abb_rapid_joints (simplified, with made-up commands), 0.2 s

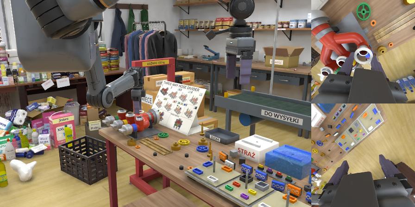R joints 115 15 -113 86 -75 26 160, 529 -78 453, 0 0 -100, 0 -100 0, 94. L joints 4 8 58 94 5 -103 -79, 262 629 162, 0 -1 -100, -26 -97 1, 52. Torso joints 657. Base. Camera 160 -923 606, 13 96 -25, 99 -13 -2
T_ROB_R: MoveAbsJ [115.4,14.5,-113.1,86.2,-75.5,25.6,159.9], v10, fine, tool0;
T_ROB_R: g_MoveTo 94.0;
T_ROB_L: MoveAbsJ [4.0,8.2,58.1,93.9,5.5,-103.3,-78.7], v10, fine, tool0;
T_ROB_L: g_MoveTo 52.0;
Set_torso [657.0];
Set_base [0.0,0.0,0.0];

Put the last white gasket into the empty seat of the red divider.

T_ROB_L: MoveAbsJ [4.1,8.2,58.1,93.8,5.4,-103.2,-78.7], v10, fine, tool0;
T_ROB_L: g_MoveTo 42.3;
Set_base [0.1,0.0,0.0];
